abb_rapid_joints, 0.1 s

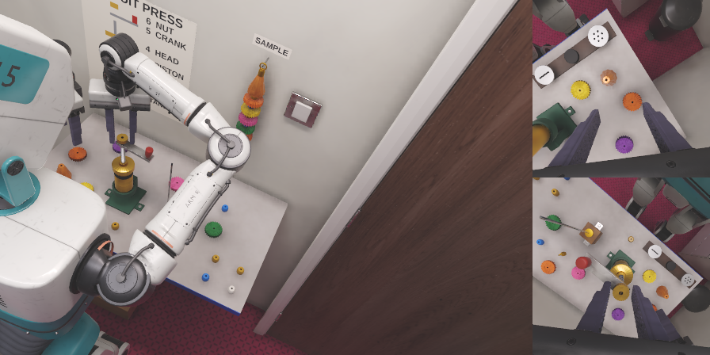R joints 112 14 -82 91 -68 102 -129, 397 -13 281, 0 0 -100, -49 87 0, 36. L joints 96 44 -87 106 96 -95 -144, 441 185 148, 0 0 -100, 45 90 0, 72. Torso joints 377. Base. Camera -226 -420 1091, 65 3 -76, 33 -91 24
T_ROB_R: MoveAbsJ [112.0,14.3,-81.8,91.3,-68.0,102.2,-128.7], vmax, fine, tool0;
T_ROB_R: g_MoveTo 35.7;
T_ROB_L: MoveAbsJ [95.7,43.8,-87.0,105.9,96.0,-95.5,-143.9], vmax, fine, tool0;
T_ROB_L: g_MoveTo 72.5;
Set_torso [376.9];
Set_base [0.0,0.0,0.0];

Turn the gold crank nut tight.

T_ROB_R: MoveAbsJ [111.8,14.3,-81.6,91.3,-68.2,102.5,-130.4], vmax, fine, tool0;
Set_base [-0.1,0.0,0.0];
